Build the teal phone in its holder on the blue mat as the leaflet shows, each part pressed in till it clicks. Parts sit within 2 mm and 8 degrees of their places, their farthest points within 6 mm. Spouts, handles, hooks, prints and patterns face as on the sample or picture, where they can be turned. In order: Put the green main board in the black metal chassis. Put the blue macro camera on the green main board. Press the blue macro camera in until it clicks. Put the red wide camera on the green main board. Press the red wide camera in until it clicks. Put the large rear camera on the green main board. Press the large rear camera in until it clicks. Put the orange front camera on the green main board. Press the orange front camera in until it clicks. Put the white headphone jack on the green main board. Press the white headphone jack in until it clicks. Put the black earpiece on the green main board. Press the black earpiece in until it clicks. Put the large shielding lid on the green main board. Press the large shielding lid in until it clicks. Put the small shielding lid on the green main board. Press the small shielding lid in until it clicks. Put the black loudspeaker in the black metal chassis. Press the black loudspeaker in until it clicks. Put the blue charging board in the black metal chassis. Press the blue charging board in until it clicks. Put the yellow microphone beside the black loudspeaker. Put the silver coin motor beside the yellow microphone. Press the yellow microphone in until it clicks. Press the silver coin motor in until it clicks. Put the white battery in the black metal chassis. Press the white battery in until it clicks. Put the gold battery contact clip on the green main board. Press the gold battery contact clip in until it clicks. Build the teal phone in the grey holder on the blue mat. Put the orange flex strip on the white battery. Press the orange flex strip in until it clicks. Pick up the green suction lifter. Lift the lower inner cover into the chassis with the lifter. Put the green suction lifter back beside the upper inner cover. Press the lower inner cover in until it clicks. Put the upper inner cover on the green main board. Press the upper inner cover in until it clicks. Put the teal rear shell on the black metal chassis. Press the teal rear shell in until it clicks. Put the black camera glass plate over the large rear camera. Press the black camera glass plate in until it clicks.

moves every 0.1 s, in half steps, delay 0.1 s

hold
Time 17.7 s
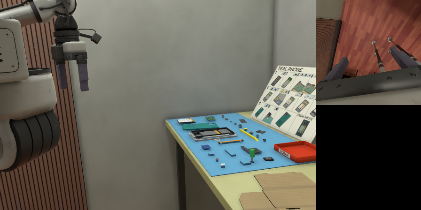C512 R439523431500600500572499431110e365496391

Re500510508
Re499524520
hold
Re501512513
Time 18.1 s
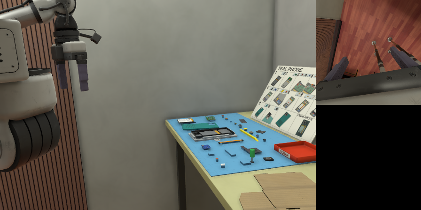C512 R439523431501600500572499431110e365498393

hold
hold
hold
B502501500
B507504500
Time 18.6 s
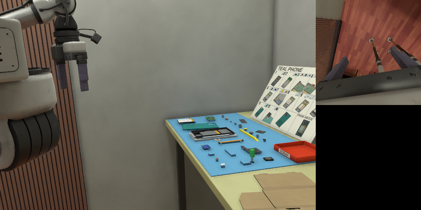C512 R439523431500600500572500431110e365500395

B516509500
B526514500
B535519500
B542523499
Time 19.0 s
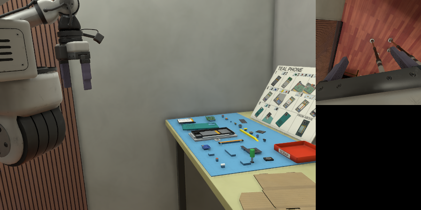C512 R441523437500600500572500431110e367500401

B549526499
B555529499
B560532500
B562534499
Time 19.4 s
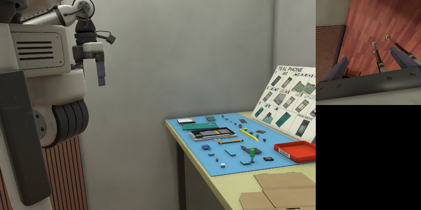C512 R447523458500600500572500431110e373500422

B563534499
B564534499
B563534500
B560533500
